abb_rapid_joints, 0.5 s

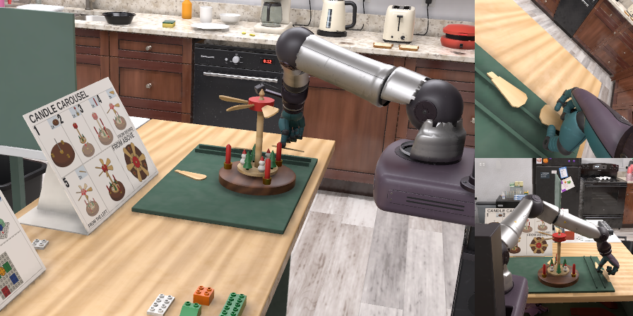R joints 15 77 -58 70 68 44 1, 508 -444 36, -1 28 -96, 21 -94 -27, 18, tips 17 23 107, 17 69 108, 7 44 70, -10 40 62, -21 40 56. Torso joints 779. Base. Camera -16 1450 689, 31 -89 -33, -94 -35 4
MoveAbsJ [15.0,77.4,-57.8,69.8,68.1,44.2,1.1], vmax, fine, tool0;
g_MoveTo 17.9;
Set_thumb [17.0,23.3,106.7];
Set_index [17.4,69.0,108.1];
Set_middle [6.5,43.5,69.7];
Set_ring [-10.0,40.2,61.9];
Set_little [-20.9,39.9,56.1];
Set_torso [778.6];
Set_base [0.0,0.0,0.0];

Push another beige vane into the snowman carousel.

MoveAbsJ [14.7,76.2,-58.3,70.2,67.3,45.0,1.3], vmax, fine, tool0;
g_MoveTo 3.5;
Set_thumb [17.8,32.5,103.4];
Set_index [19.2,58.1,103.8];
Set_middle [6.6,43.5,64.9];
Set_ring [-9.9,41.0,57.6];
Set_little [-21.3,40.9,52.7];
